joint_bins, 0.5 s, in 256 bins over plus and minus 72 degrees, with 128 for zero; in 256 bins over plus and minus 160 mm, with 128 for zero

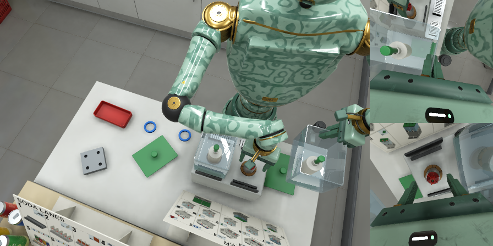R joints 81 23 -85 109 107 -116 141, 429 -56 975, 14 -3 -99, -29 -96 -1, 74. L joints 66 43 -42 129 144 -128 26, 345 134 1106, -8 -38 -92, -98 18 1, 3. Torso joints 363. Base. Camera 719 -230 1869, -42 -9 -90, -15 99 -3

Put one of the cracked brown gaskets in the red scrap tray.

120 129 130 125 119 129 123 166 128 128 128 128 128 128 128 0 128 128 128 128
